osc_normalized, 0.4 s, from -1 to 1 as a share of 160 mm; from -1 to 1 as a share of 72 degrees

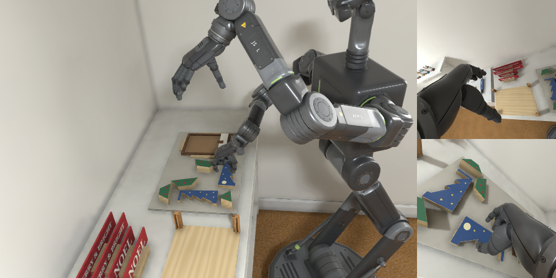R 394 -211 64, 0 0 -100, 91 -41 0, 36, tips 15 11 124, 15 81 125, 6 44 74, -10 40 66, -22 39 59. L 502 109 620, 0 0 -100, -100 0 0, 96, tips 15 12 123, 21 -106 124, 4 -106 125, -13 -107 122, -28 -104 102. Base. Camera 616 958 1040, -12 -82 -56, -98 20 -9

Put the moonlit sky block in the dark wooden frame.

[0.008, -0.004, -0.084, 0.000, 0.000, 0.000, 0.25, 0.000, 0.000, 0.000, 0.000, 0.000, 0.000, 0.000, 0.000, 0.000, 0.000, 0.000, 0.000, 0.000, 0.000, 0.000, 0.000, 0.000, 0.000, 0.000, 0.000, 0.000, -1.00, 0.000, 0.000, 0.000, 0.000, 0.000, 0.000, 0.000, 0.000, 0.000, 0.000, 0.000, 0.000, 0.000, 0.000, 0.000, 0.000, 0.000, 0.000]
